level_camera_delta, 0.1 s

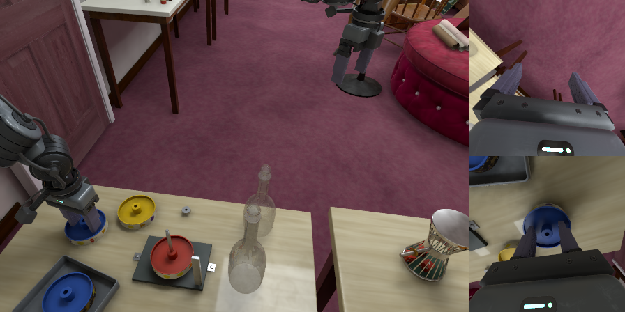R -336 598 405, 0 100 0, -96 0 29, 45. L 309 354 708, 0 100 0, 77 0 64, 94. Base. Camera 627, 2 68 73, 100 -3 0

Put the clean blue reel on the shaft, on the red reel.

R500500499500500500460 L500500500 B500500500
